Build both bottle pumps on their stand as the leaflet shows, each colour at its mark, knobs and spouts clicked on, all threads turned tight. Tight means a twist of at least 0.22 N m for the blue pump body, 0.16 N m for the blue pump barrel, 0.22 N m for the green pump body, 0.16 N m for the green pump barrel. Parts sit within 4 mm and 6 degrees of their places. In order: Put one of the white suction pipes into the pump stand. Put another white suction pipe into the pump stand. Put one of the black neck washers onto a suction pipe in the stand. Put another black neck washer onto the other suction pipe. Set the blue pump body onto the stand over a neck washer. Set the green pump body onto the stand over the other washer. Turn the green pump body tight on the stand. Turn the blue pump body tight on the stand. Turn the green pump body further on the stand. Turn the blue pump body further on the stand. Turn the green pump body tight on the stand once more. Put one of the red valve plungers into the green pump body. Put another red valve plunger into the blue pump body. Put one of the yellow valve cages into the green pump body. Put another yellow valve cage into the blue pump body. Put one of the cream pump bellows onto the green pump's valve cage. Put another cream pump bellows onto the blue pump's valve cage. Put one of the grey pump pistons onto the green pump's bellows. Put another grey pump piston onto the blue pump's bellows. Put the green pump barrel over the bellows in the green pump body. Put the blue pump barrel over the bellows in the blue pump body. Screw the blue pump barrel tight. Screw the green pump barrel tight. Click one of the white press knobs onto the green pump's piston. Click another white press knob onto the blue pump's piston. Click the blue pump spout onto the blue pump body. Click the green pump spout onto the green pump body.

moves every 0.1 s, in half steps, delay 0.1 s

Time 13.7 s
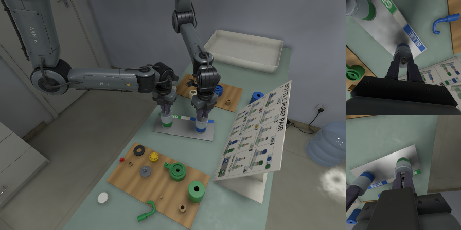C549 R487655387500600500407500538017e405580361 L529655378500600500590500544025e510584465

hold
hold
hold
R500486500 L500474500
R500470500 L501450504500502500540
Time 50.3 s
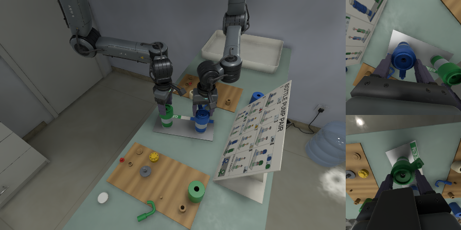C549 R488650388500600500537500593062e413580414 L529650379500600500400500503063e565582449

R500500500500402500500 L502500500500400500500
R500500500500392500500 L500500500500392500500
R500498498502390500500 L500500500498392500500
R500498500502390500500 L500500500498392500500
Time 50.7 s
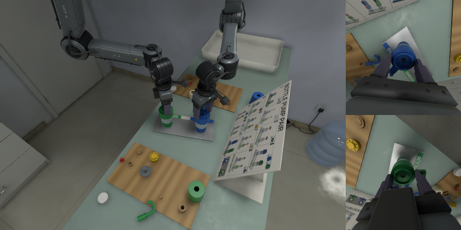C549 R487650388500600499464501593062e407579409 L529650379500600501425500434063e562581455

R500500500500392498500 L500500500500392500500
R500500502500392498500 L498500500500392500500
R500500500500392500500 L498500500500392500500
R502500498500392500500 L502500498500392498500
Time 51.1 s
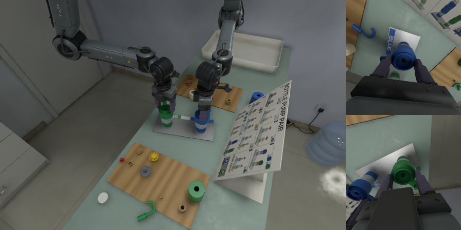C549 R487650388500600500406500534062e402577407 L528650379499600500500500400063e562580460

R500500500502392500500 L500500498500392498500
R500500502502392500500 L500500500498390500500
R502500500500392500500 L500500502498390500500
R500500498500392500500 L502500500500392500500
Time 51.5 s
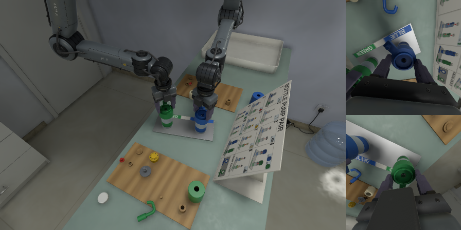C549 R487650388500600500408500462062e401577406 L529650378500600500567500426063e562579461

R500500498500392500500 L500500498500392500500
R500500502502392500500 L498500502500392500500
R500500502502392500500 L500500500500392500500
R502500502500392500500 L500500498500392500500
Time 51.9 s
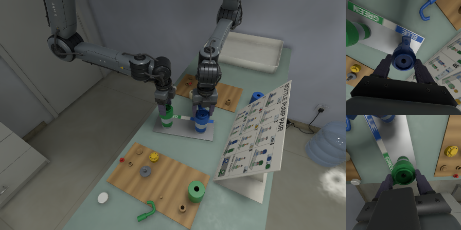C549 R487650387500600500478500402062e401577404 L529650379500600500599500512063e561579461

R500500500500390500500 L500500498500392500500
R498500498500390500500e520508479 L502500498500392498500
R500500500500392500500 L500500500500392498500
R500500498500392502500 L500500500500390500500e471506480
